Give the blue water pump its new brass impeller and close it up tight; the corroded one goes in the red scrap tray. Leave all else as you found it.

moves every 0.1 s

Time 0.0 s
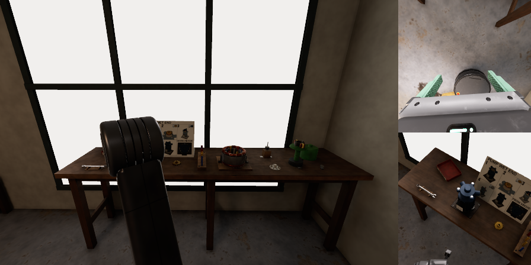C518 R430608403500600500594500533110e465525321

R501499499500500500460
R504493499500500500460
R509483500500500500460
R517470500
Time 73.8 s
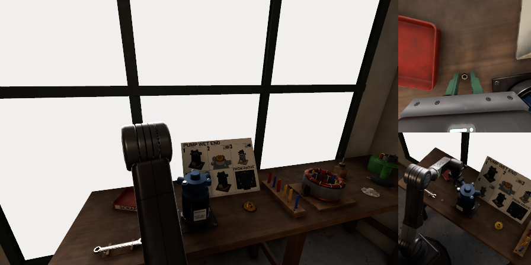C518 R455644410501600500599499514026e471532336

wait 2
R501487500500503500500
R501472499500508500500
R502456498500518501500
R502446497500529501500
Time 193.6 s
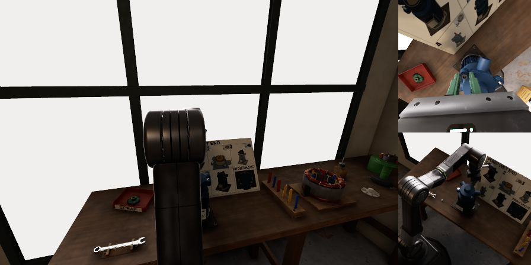C518 R494591411499600500593500462021e490522319

R500500499501442500500
R500500499501442500500
R500499499500442499500
R500499499500441499500
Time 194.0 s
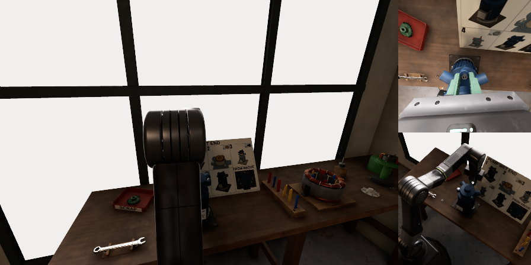C518 R494591411500600500588500547021e490522319

R500500499500441500500
R500500499500442500500
R500500499500442500500
R500499499500442500500
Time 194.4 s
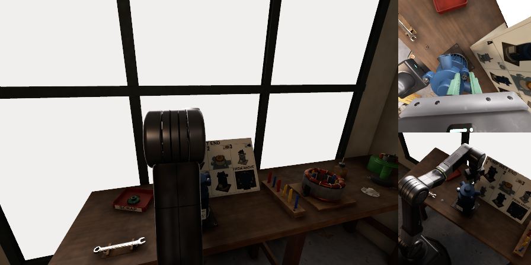C518 R493592411500600500520500598021e490522319

R501499499500442500500
R500500499501442500500
R500500499501442500500
R500499499500442500500
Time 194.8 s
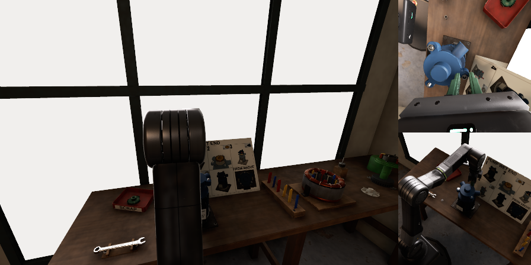C518 R494592411500600500438500579021e490522319

R500499499500446500479
R500500499500466500500
R500499499500488500500
R500499499
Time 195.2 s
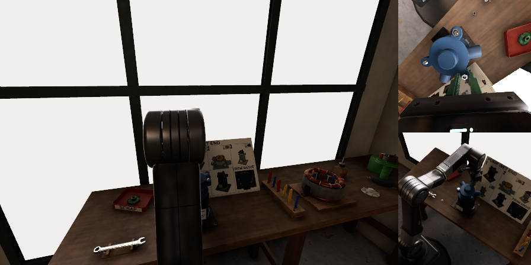C518 R494592411500600500407500537021e490522319

hold
hold
R500500499500504500500
R500500499500524500500
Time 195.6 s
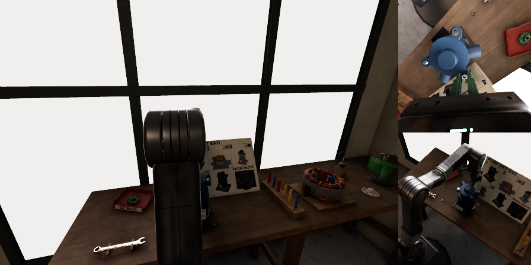C518 R494592411500600500408500538012e490522319

R500500499500546500500
R500500499500556500500
R500500499500558500500
R500500499500558500500
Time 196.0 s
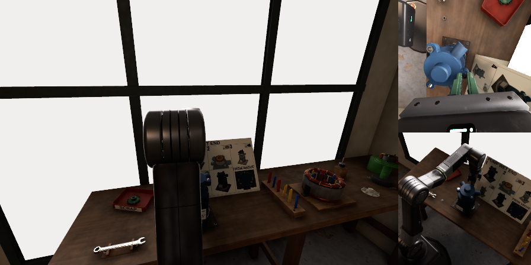C518 R494592411500600500451500587012e490522319

R500500499500558500500
R500500499500558500500
R500500499500558500500
R500500499500558500500
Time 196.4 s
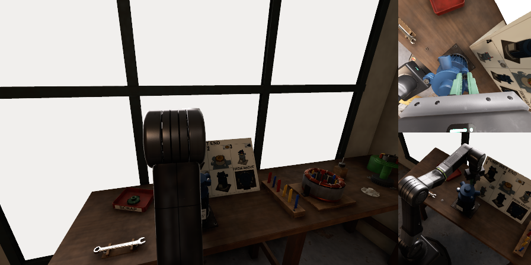C518 R494592411500600500546500589012e490522319

R500500499500558500500
R500500499500558500500
R500500500500558500500
R500500500500558500500
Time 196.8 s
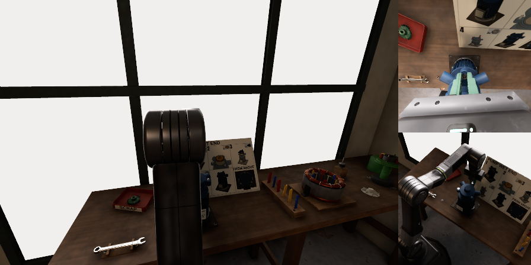C518 R494592411500600500597500523012e490522319

R500500500500558500500
R500500500500558500500
R500500500500559500500
R500500500501559500500
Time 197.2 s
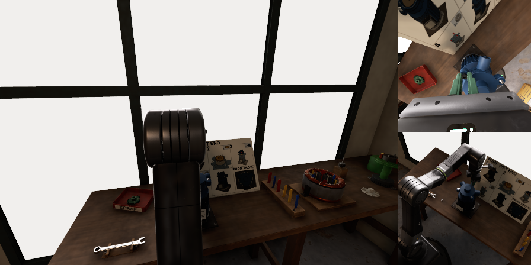C518 R494592411500600500580500440012e490522319

R500500500501558500500
R501500499500558500500
R501500499500558500500
R501500499500558500500
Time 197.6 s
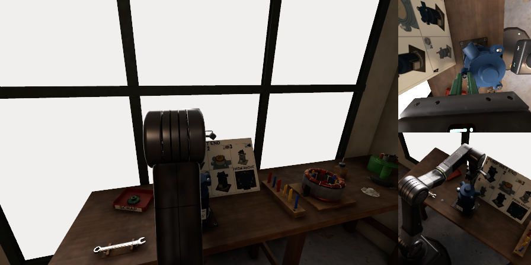C518 R494592411500600500505500400012e490522319

R501500499500558500500
R501500499500558500500
R501500499500554500500
R501500499500534500500
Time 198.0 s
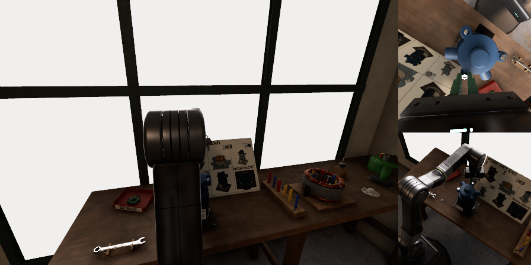C518 R494592411500600500435500424012e490522319

R500500499500513500500
hold
hold
R501500499500499500510
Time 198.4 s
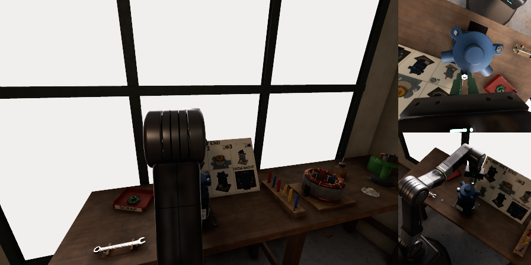C518 R494592411500600500421500439012e490522319

R501500499500499500509
hold
hold
hold
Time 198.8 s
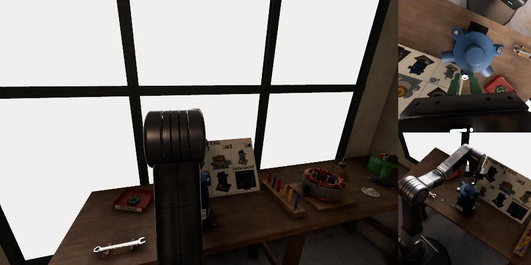C518 R494592411500600500421500438021e490522319

hold
R499499499500496500500
R499499499500476500500
R500499499501455500500
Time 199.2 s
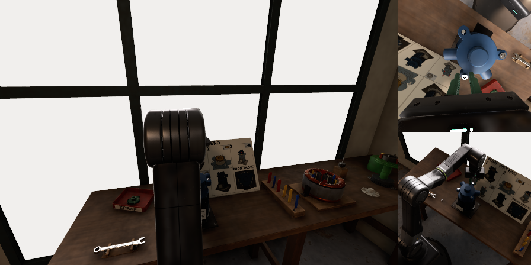C518 R494592411500600500431499427021e490522319

R501499499501444500500
R500499499500442500500
R500499499500442500500
R500500499500442500500
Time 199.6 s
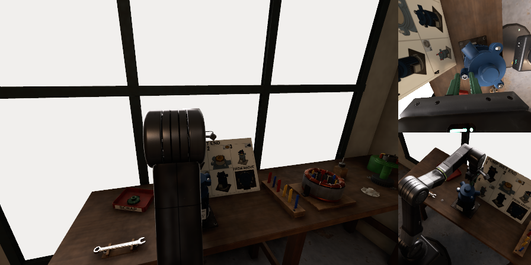C518 R494592411500600500520500402021e490522319

R500499499500442500500
R500499499500442500500
R500499499501442500500
R500500499501441500500
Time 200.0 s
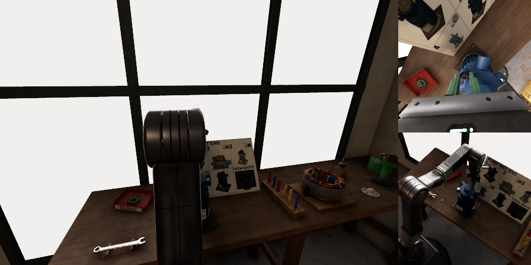C518 R494592411500600500588501453021e490522319

R500500499500441500500
R500499499500442499500
R500499499500442500500
R500499499500442500500
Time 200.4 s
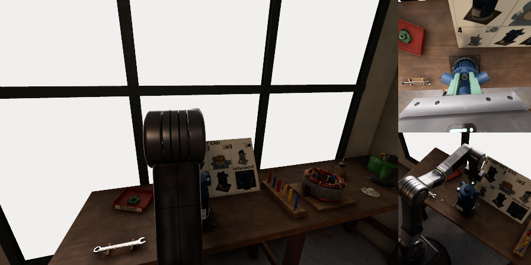C518 R494592411500600500593501537021e490522319

R501500499500442500500
R500499499500442500500
R500499499500442500500
R500499499501442500500
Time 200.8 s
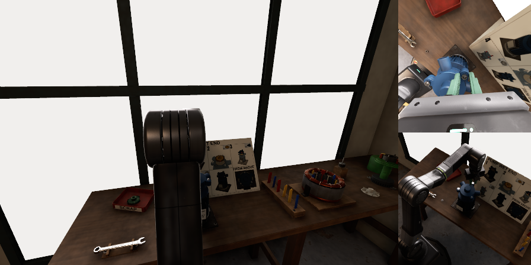C518 R494592411500600500531500595021e490522319

R500500499501442500500
R500500499500442500500
R500499499500442500500
R500499499501442500500
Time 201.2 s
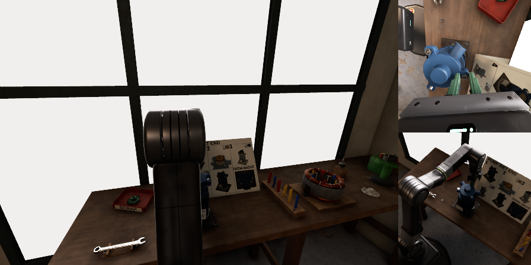C518 R494592411500600500447500585021e490522319

R500499499501442500500
R500499499500446500479
R500499499500466500500
R500500499500487500500
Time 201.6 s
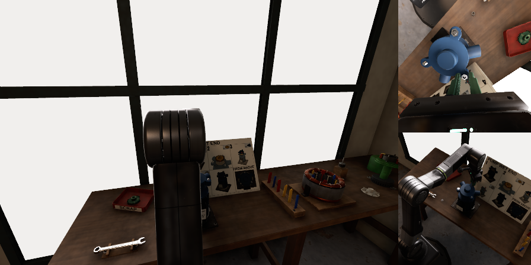C518 R494592411500600500407500538013e490522319

hold
hold
hold
R500500499500505500500
R500500499500525500500
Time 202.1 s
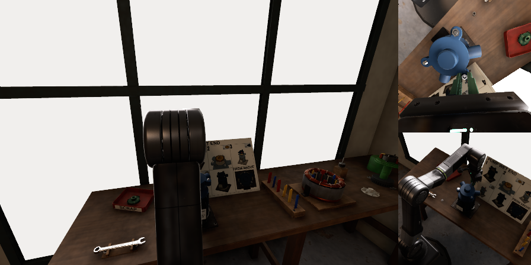C518 R494592411500600500408500540012e490522319

R500500499500546500500
R500500499500556500500
R500500499500558500500
R500500499500558500500
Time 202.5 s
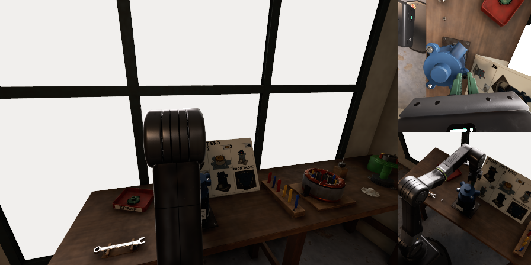C518 R494592411500600500461500592012e490522319

R500500499500558500500
R500500499500558500500
R500500499500558500500
R500500499500558500500
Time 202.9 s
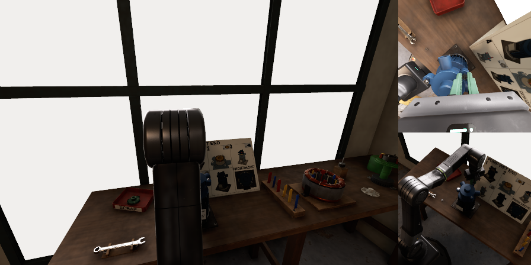C518 R494592411500600500546500589012e490522319

R500500499500558500500
R500500499500558500500
R500500499500558500500
R500500499500558500500
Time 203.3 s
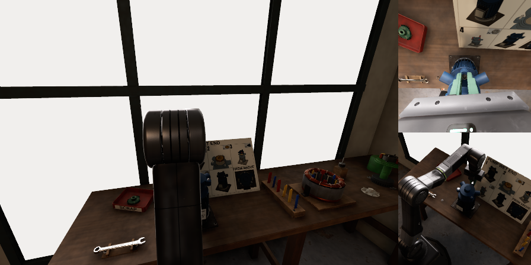C518 R494592411500600500597500522012e490522319

R500500499500558500500
R500500499500558500500
R500500499500558500500
R500500499500558501500
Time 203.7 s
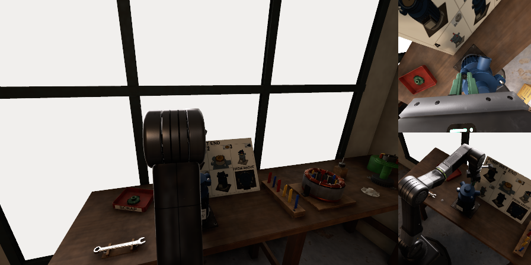C518 R494592411500600500586500449012e490522319

R500500499500559500500
R500500499500559500500
R500500499500558500500
R500500499500558500500
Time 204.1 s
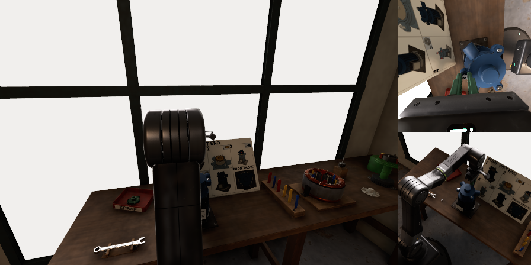C518 R494592411500600500505500400012e490522319

R501500499500558500500
R501500499500558500500
R500500499500554500500
R500500499500534500500
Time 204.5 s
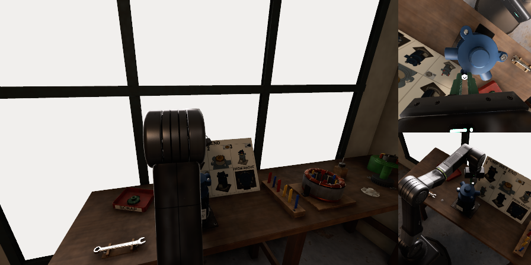C518 R494592411500600500428500430012e490522319

R500500499500512500500
hold
hold
R500500499500500500510
R500500499500500500509
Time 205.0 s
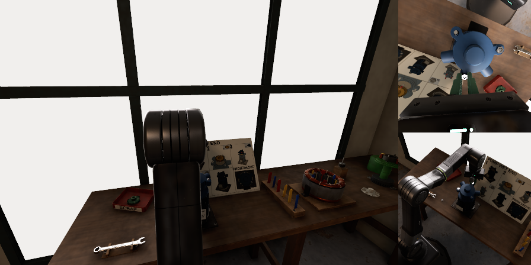C518 R494592411500600500421500438012e490522319

hold
hold
R501499499501487500500
R501499499501464500500
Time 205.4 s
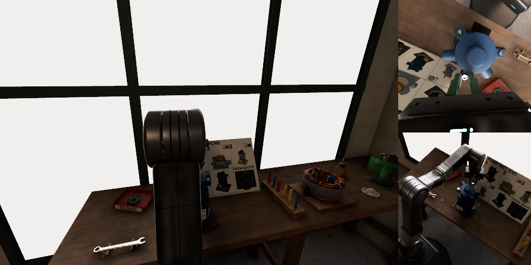C518 R494592411500600500431500427021e490522319

R500499499500448500500
R500499499500443500500
R500499499500442500500
R500499499500441500500
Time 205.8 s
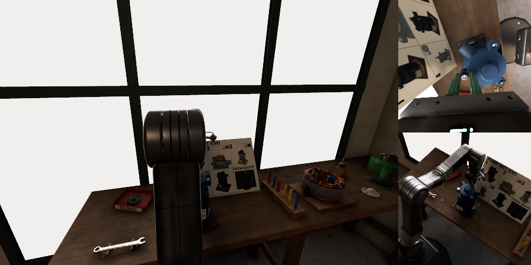C518 R494592411500600500510500400021e490522319

R500499499500441500500
R500499499500442500500
R500499499500442500500
R500500499500442500500
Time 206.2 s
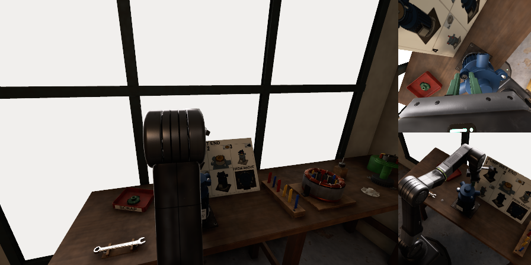C518 R494592411500600500583500444021e490522319

R500500499500442500500
R500499499501442500500
R500499499501442500500
R500499499500442500500
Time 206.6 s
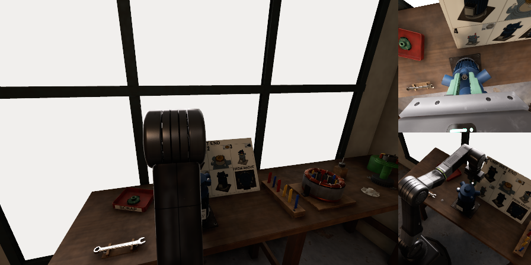C518 R494592411500600500596500527021e490522319

R500500499500442500500
R500500499500442500500
R500499499500442499500
R500499499501442499500
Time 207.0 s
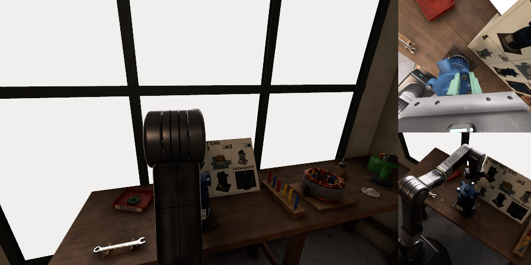C518 R494592411500600500541500591021e490522319

R500499499500442500500
R501499499500442500500
R500500500500442500500
R500499499500442500500
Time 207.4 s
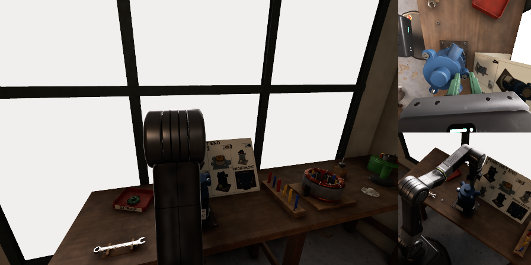C518 R494592411500600500457500590021e490522319

R500499499500441500500
R500499499500441500500
R500500499500455500479
R500500499501478500500
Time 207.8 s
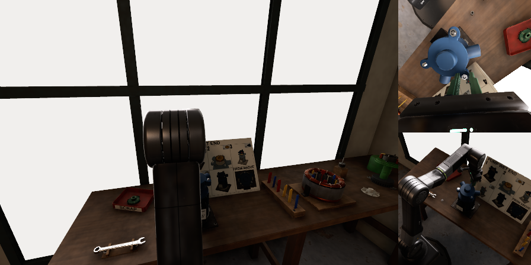C518 R494592411500600500408500539021e490522319

hold
hold
hold
hold
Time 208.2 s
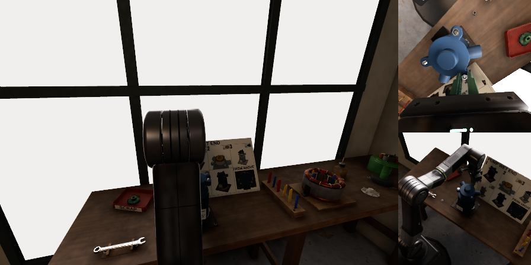C518 R494592411500600500407500537012e490522319

R500499499500513500500
R500499499500536501500
R500499499500553501500
R500499499500558500500
